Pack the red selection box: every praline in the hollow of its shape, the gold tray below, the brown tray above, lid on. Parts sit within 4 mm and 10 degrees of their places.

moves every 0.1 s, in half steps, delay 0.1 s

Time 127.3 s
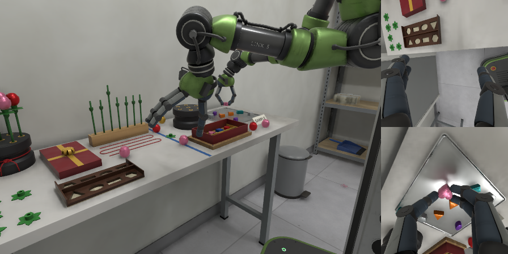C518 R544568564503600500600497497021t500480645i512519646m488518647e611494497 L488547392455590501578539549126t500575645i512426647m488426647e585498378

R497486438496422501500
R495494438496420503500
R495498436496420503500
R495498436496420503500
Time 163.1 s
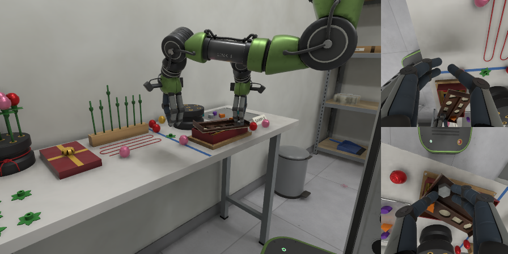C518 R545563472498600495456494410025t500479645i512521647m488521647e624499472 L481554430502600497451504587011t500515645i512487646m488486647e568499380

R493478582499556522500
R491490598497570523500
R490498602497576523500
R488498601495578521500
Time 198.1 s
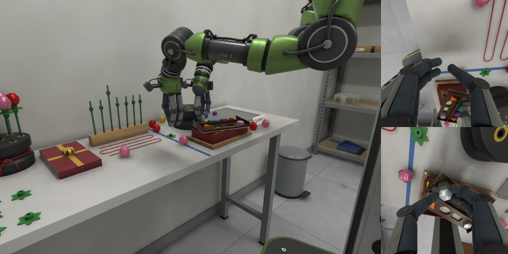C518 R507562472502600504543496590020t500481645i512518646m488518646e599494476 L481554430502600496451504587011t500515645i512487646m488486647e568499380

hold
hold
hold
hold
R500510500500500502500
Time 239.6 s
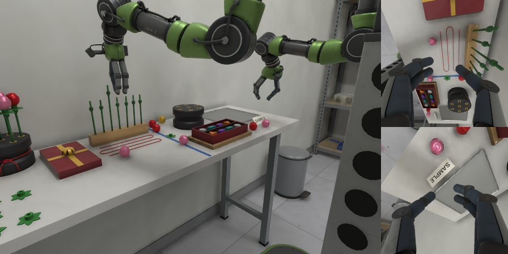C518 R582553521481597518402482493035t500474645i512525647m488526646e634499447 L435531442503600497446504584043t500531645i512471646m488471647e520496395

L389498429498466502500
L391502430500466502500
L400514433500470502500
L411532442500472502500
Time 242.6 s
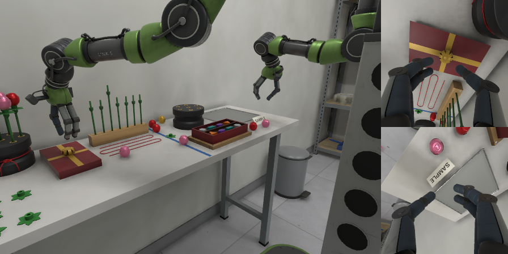C518 R581553521481597518402482493035t500474645i512525647m488526646e634499447 L400561421503600497419504559043t500531645i512471646m488471647e496487395

L500548502
L502548502
L502544502
L504536499
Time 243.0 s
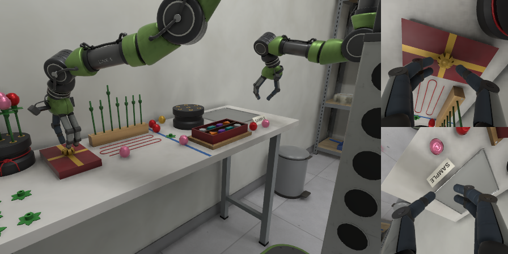C518 R581553521481597518402482493035t500474645i512525647m488526646e634499447 L400569421503600497419504559043t500531645i512471646m488471647e493485396

L502524500
hold
L502504500
hold
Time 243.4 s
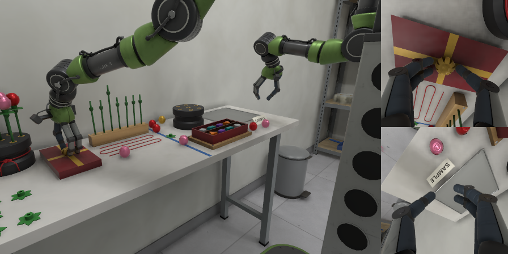C518 R581553521481597518402482493035t500474645i512525647m488526646e634499447 L400575421503600497419504559043t500531645i512471646m488471647e490484396

L502498500
hold
Lt500496500i500503500m500504500
Lt500495500i500504500m500505500
Lm500505500
Lt500495500i500504500m500505500
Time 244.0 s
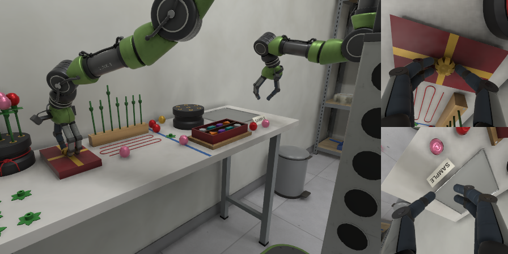C518 R581553521481597518402482493035t500474645i512525647m488526646e634499447 L400575421503600497419504559038t500528645i512473646m488473647e490484396

Lt500495500i500504500m500505500
Lt500495500i500504500m500505500
Lt500499500i500500501m500501500
Lt500495498i500503499m500504499
Lt500490496i500507497m500508497
Lt500487496i500510497m500510497
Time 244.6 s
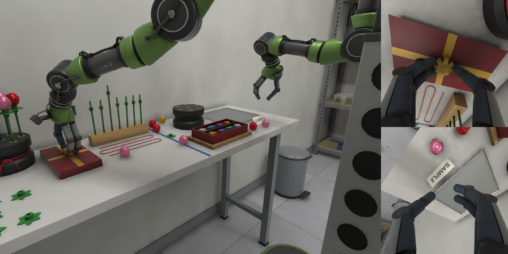C518 R581553521481597518402482493035t500474645i512525647m488526646e634499447 L400575421503600497419504559030t500524645i512476647m488477647e490484396

Lt500488496m500510497
Lt500488496i500510498m500510497
L502494500
L502480500
L504462499
L504432499
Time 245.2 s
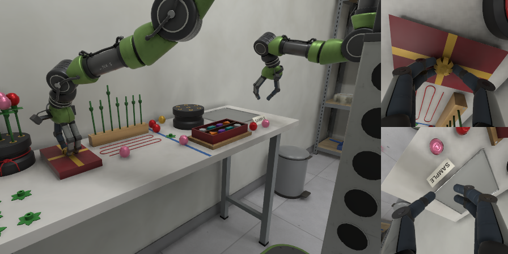C518 R581553521481597518402482493035t500474645i512525647m488526646e634499447 L400574421503600497419504559028t500523645i512476646m488478646e490484396

L504408499
L502382500
L502368500
L502360500
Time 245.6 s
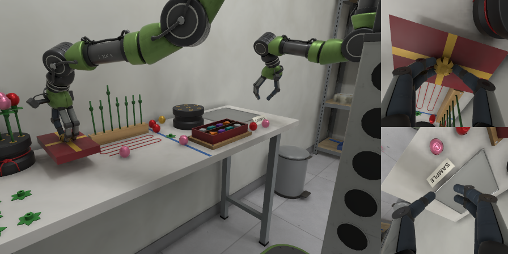C518 R581553521481597518402482493035t500474645i512525647m488526646e634499447 L400560421503600498419504559028t500523645i512476646m488478646e496487395

L504358499
L508358501500502500500
L519362505500508500500
L547378516500518500500
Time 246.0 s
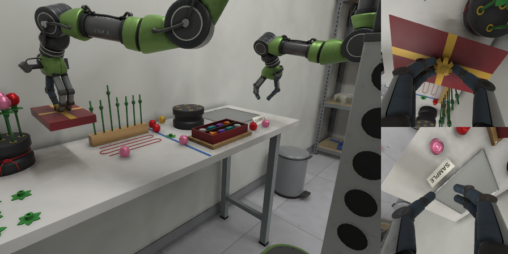C518 R581553521481597518402482493035t500474645i512525647m488526646e634499447 L400536421503600498420504559028t500523645i512476646m488478646e497488395

L577402528500528500500
L606438538500540500500
L625468543500546498500
L634490546500550498500
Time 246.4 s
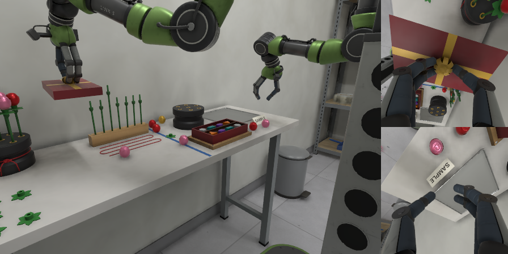C518 R581553521481597518402482493035t500474645i512525647m488526646e634499447 L410518425501600497429503570028t500523645i512476646m488478646e502490395

L636498548502552498500
L636500548502552500500
L636502548502552500500
L636502548500552498500
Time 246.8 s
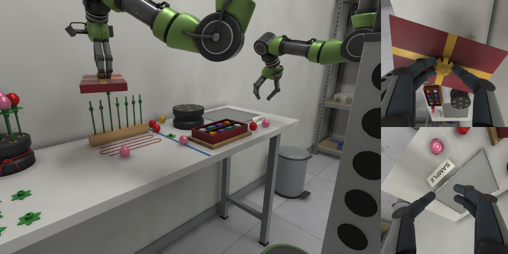C518 R581553521481597518402482493035t500474645i512525647m488526646e634499447 L433517433500600497453503588028t500523645i512476646m488478646e516496394

L636502548500552498500
L636500550500552498500
L636502548502552498500
L636502548502552498500
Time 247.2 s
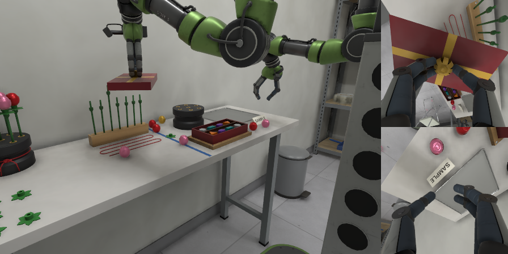C518 R582553521481597518402482493035t500474645i512525647m488526646e634499447 L456517441499600496481503598028t500523645i512476646m488478646e530498391

L636502548502552498500
L636502548500552498500
L636502548500552498500
L636502548500552498500
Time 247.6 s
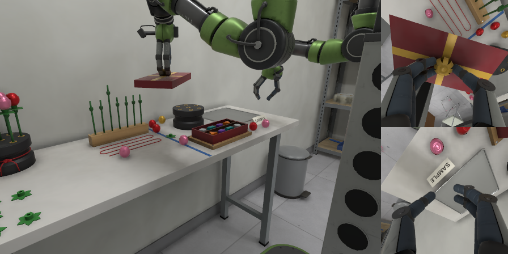C518 R582553521481597518402482493035t500474645i512525647m488526646e634499447 L479517448499600497512503599028t500523645i512476646m488478646e540499387

L636502548500552498500
L634504548500552498500
L628512547502550498500
L610536539502542498500
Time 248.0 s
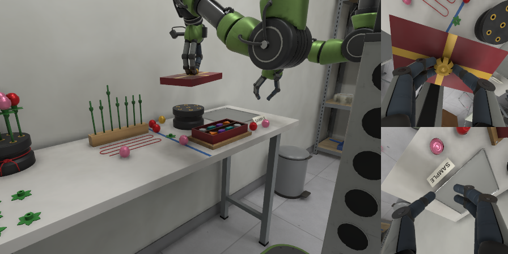C518 R582553521481597518402482493035t500474645i512525647m488526646e634499447 L502517456497600496541505591028t500523645i512476646m488478646e544499382

L589560532502534498500
L561582520500522498500
L538592511500514498500
L519596503
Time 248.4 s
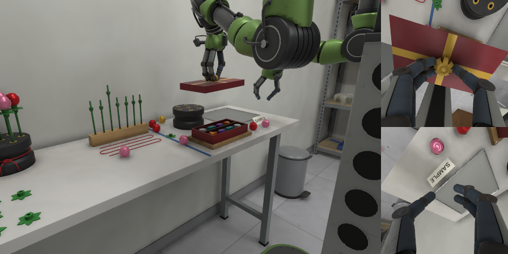C518 R582553521481597518402482493035t500474645i512525647m488526646e634499447 L518525462497600497560504580028t500523645i512476646m488478646e545499377

L508594501
L502592500t500489497i500511497
L502590498
L502590498
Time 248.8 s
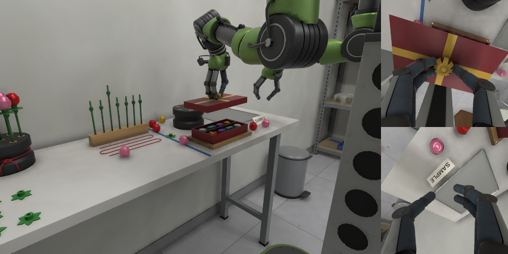C518 R582553521481597518402482493035t500474645i512525647m488526646e634499447 L521542463498600496562504578028t500523645i512476646m488478646e547498374

L502588498
L502572498
L502554498
L502530498
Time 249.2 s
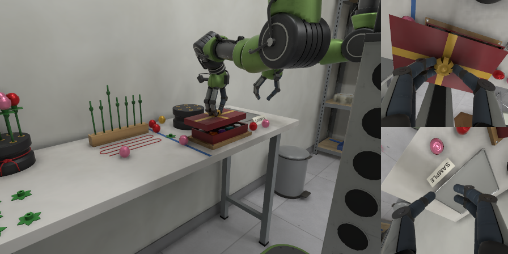C518 R582553521481597518402482493035t500474645i512525647m488526646e634499447 L521557463498600496562504578028t500523645i512477646m488478646e547498373

hold
hold
hold
hold
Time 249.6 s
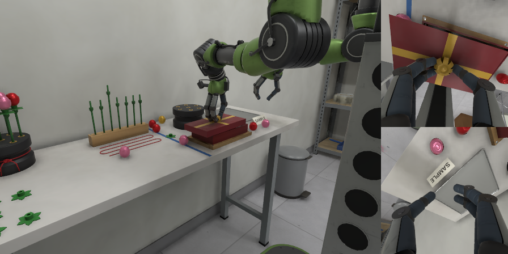C518 R582553521481597518402482493035t500474645i512525647m488526646e634499447 L521561463498600497562504578028t500523645i512477646m488478646e547498373

hold
L500498498
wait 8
L511502509
L521504517500500502500
L530504528
L533504532502500502500
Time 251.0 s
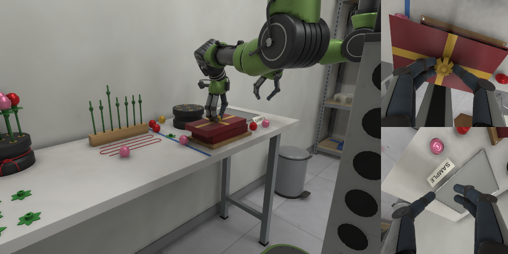C518 R582553521481597518402482493035t500474645i512525647m488526646e634499447 L522561464497600497562504578028t500523645i512477646m488478646e546498373

L526504525
L518502516504500499500
L509500507
L506500501504500501500
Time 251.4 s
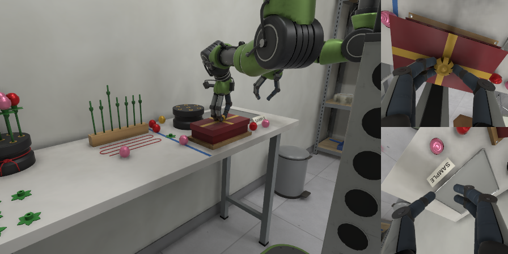C518 R582553521481597518402482493035t500474645i512525647m488526646e634499447 L526562469497600498562504578028t500523645i512477646m488478646e545498375

L504504497504500501500
L502506498504500501500
L500504500504500501500
L500502502
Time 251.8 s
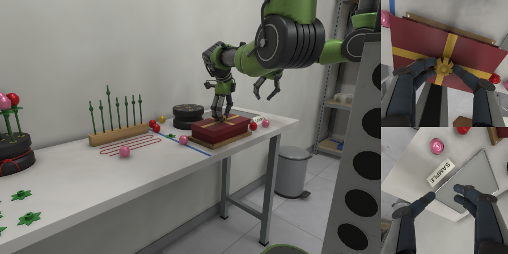C518 R582553521481596518402482493035t500474645i512525647m488526646e634499447 L527563469496600500562502578028t500523645i512477646m488478646e545498374

L501500504
L503500504
L502502502
L502504500498500498500
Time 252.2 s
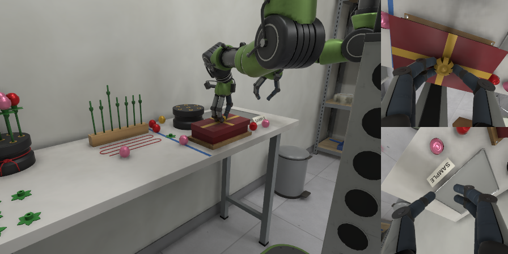C518 R582553521481597518402482493035t500474645i512525647m488526646e634499447 L527563470496600501562502578028t500523645i512477646m488478646e545498374

L500506500496500499500
L500506500494500499500
L500506500494500499500
L500506500
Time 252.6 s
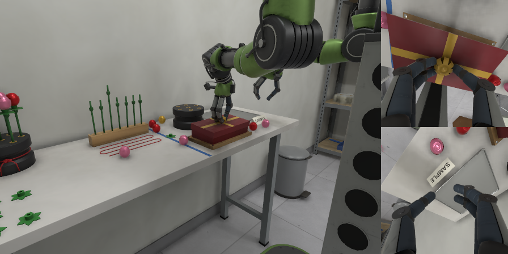C518 R582553521481597518402482493035t500474645i512525647m488526646e634499447 L527564470496600499562503578028t500523645i512477646m488478646e544499375

hold
hold
L502502498498500500500
hold
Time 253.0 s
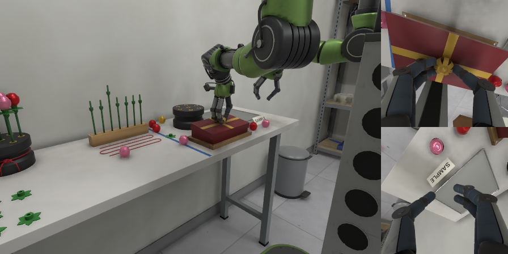C518 R582553521481596518402482493035t500474645i512525647m488526646e634499447 L527565470497600497562504578028t500523645i512477646m488478646e544499376

hold
L500500498
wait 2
L500506498
L500512498
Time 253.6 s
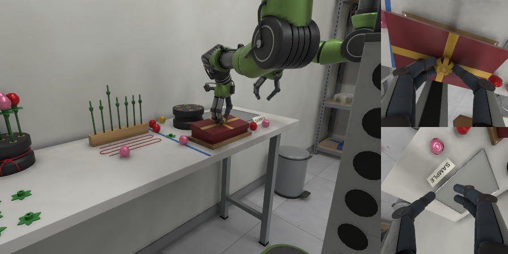C518 R582553521481597518402482493035t500474645i512525647m488526646e634499447 L527565470497600497562504578028t500523645i512477646m488478647e544499376

L500516498
L502516498
L502512498
L503512495
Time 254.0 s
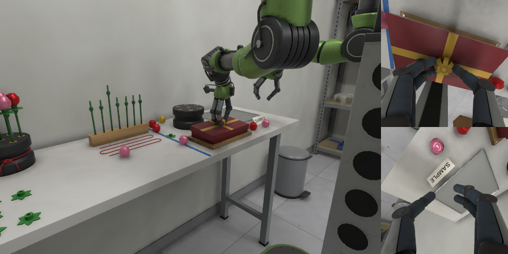C518 R582553521481597518402482493035t500474645i512525647m488526646e634499447 L527567471497600497562505578028t500523645i512477646m488478646e544499377

hold
L503506495
Lt500490497i500511496
hold
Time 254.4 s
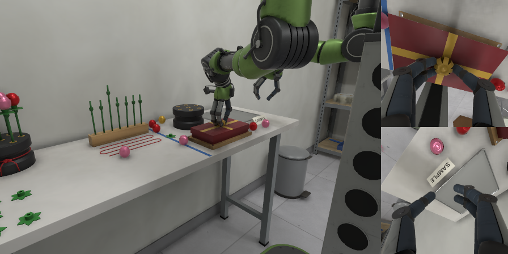C518 R582553521481597518402482493035t500474645i512525647m488526646e634499447 L527568471497600497562505578028t500523645i512477646m488478646e544499377

hold
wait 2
Lt500495499i500506499m500505499
Lt500499500i500500501m500501500
Lt500501500i500498500m500498500
